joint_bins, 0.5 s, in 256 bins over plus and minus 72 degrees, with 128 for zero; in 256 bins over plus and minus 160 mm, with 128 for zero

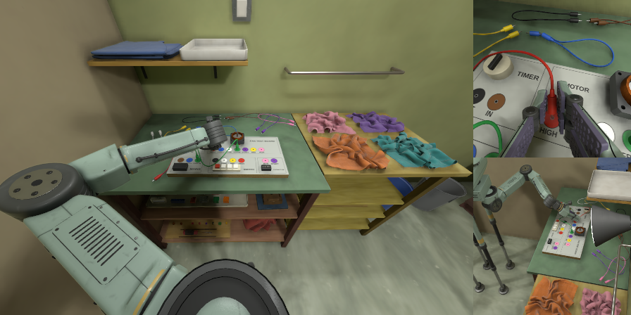R joints -57 102 92 119 -52 -67 101, 835 -8 63, 74 5 -67, 7 -100 0, 13. Torso joints 558. Base. Camera 237 -15 513, 72 -13 -69, -18 -98 0

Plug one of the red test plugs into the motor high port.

130 131 123 120 104 124 141 25 128 128 128 128
